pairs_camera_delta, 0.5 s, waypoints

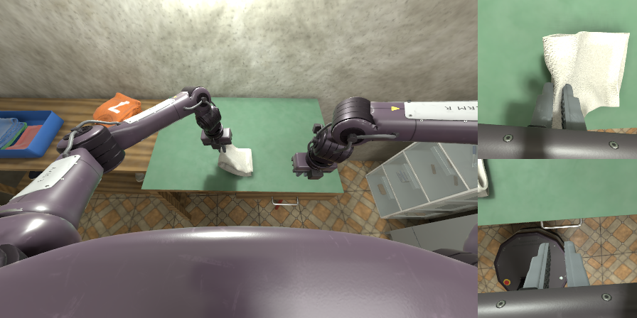R 214 47 602, 0 37 93, 100 1 0, 16. L -71 -41 768, 14 45 88, 99 -3 -14, 9. Base. Head 0 60. Camera 759, 0 -50 -87

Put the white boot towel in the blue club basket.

R: position x=+0 y=+0 z=+0 rotation rx=+0.0 ry=+0.0 rz=+0.0 | L: position x=+21 y=-40 z=-86 rotation rx=-0.2 ry=-10.6 rz=-9.2 grip=-5 | base forward=+0 left=+0 turn_left=+0.0 | head pan=+0.1 tilt=+0.0
